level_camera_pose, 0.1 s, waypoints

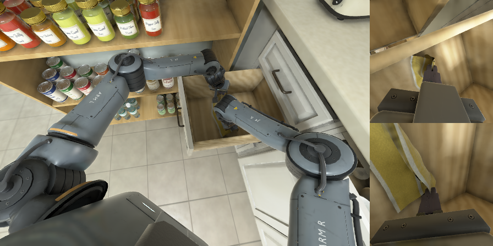R 294 684 243, 50 87 7, 83 -50 23, 2. L 220 605 428, 45 87 20, 84 -33 -43, 2. Base. Head 31 69. Camera 1184, 0 93 36, 100 0 0
R573671311550587507583450523002 L555651357545587520584467457002 B500500500 E500500

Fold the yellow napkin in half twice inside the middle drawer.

R573668310550586508583450523000 L555650357544587521585467459000 B500501500
